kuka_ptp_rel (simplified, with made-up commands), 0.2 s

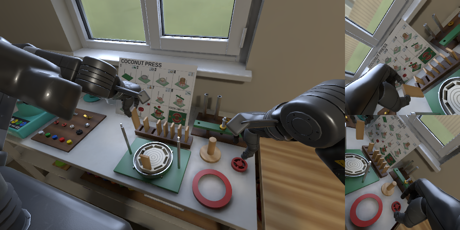R joints 118 81 -68 127 -81 82 -156, 415 -285 958, 0 0 -100, 90 44 0, 21, tips 15 22 124, 15 72 125, 6 43 74, -10 40 66, -21 39 60. L joints 136 26 -91 120 78 -100 88, 465 70 961, 10 21 -97, -99 -1 -11, 16, tips 15 -25 124, 15 -67 125, 7 -45 63, -10 -42 57, -21 -41 51. Torso joints 129. Base. Camera 113 -221 1288, 71 29 -64, 35 -94 -4

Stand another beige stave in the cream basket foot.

R: PTP_REL {A1 -0.02, A2 -0.24, A3 -0.05, A4 -0.08, A5 -0.12, A6 0.04, A7 0.12}
R: GRIP(21.5)
L: PTP_REL {A1 5.17, A2 -4.09, A3 -2.71, A4 4.36, A5 3.48, A6 1.47, A7 9.16}
L: GRIP(0.3)
L: SET_ring({ring_x 0.4, ring_y -1.7, ring_z -0.7})
